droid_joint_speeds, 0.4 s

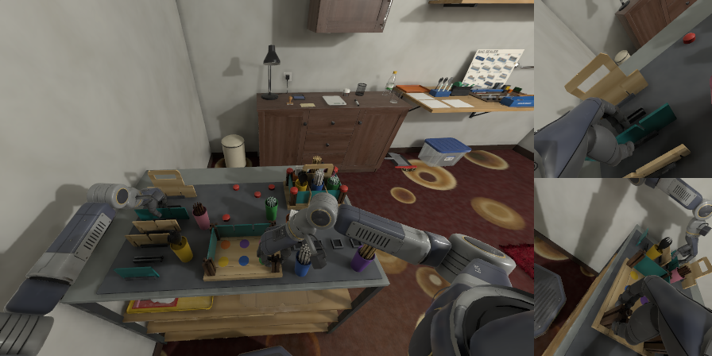R joints 56 63 -96 111 80 -63 -30, 366 -77 84, -2 -3 -100, 13 99 -3, 19, tips 14 28 125, 24 62 126, 6 62 125, -10 43 56, -22 41 51. L joints 49 57 -67 69 48 -60 5, 631 313 69, 0 0 -100, -99 11 0, 20, tips 15 -30 125, 24 -65 125, 6 -64 125, -10 -40 66, -21 -39 59. Torso joints 599. Base. Camera 116 -13 647, 73 -12 -67, -16 -99 0

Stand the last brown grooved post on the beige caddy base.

[0.01, 0.00, -0.01, 0.00, 0.00, 0.00, -0.01, 0.71, -0.001, -0.030, 0.003, 0.001, 0.024, 0.003, 0.000, 0.021, 0.003, 0.000, 0.000, 0.000, 0.000, 0.000, 0.000, 0.00, 0.00, 0.00, 0.00, 0.00, 0.00, 0.00, 0.95, 0.000, -0.012, 0.000, 0.000, 0.007, 0.000, 0.000, 0.011, 0.000, 0.000, 0.000, 0.000, 0.000, 0.000, 0.000, 0.000, 0.000, 0.000, 0.000]
